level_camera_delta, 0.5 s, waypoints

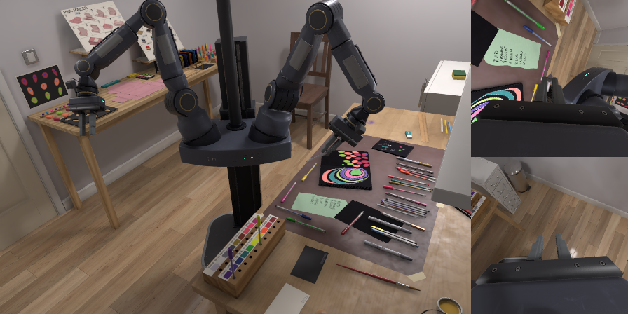R -565 473 1042, -3 80 -60, -100 0 5, 24. L 262 617 1021, -64 77 1, -74 -62 24, 8. Base. Camera 820, -5 51 86, 100 10 0

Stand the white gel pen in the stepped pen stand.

R500500500 L359492346446537516492 B500500500
